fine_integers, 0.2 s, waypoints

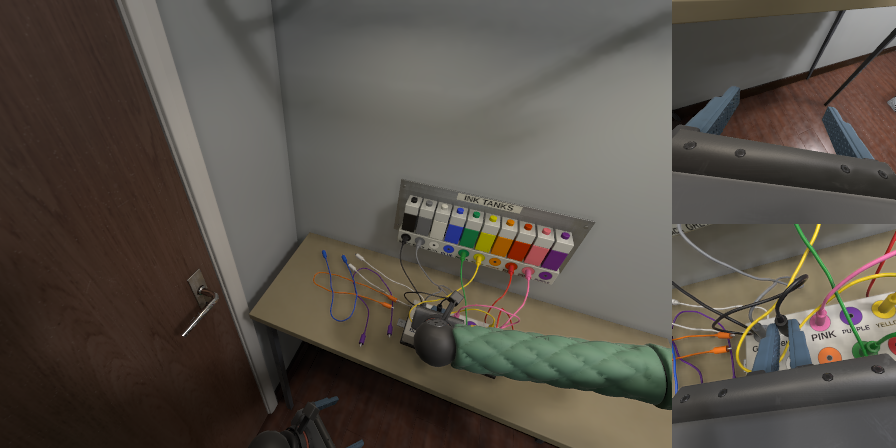R 644 -244 951, 76 -29 -58, -36 -93 0, 12. L 418 -6 813, 48 -72 -50, -83 -56 0, 100. Base. Camera 143 2 1673, 76 3 -65, 4 -100 0
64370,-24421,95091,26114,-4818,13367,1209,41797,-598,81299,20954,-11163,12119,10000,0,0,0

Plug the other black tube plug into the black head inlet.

64638,-24579,94648,26135,-4829,13354,0,41730,-611,81318,20945,-11161,12129,10000,11,-4,1
